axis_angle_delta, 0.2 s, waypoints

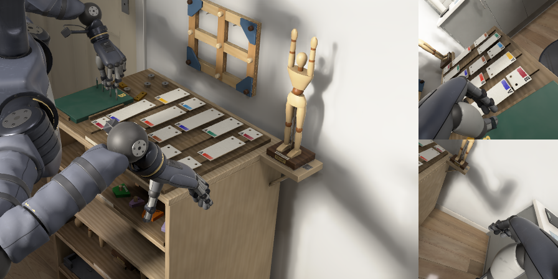R 341 -360 257, 0 0 -100, 94 34 0, 96, tips 15 -12 123, 21 106 124, 4 106 125, -13 107 122, -28 104 102. L 298 496 99, 0 0 -100, -50 87 0, 6, tips 15 -34 125, 24 -53 125, 6 -58 125, -10 -40 66, -21 -39 60. Base. Camera 126 -1453 1109, 21 82 -53, 97 -23 4

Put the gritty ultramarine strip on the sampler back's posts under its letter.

right position: 0.0 0.0 0.0
left position: 0.0 0.0 0.0; gripper: 0.1; thumb: 0.0 -0.3 0.0; index: 0.0 0.2 0.0; middle: 0.0 0.3 0.0; ring: 0.0 0.0 0.0; little: 0.0 0.0 0.0
base: 0.0 0.0 0.0
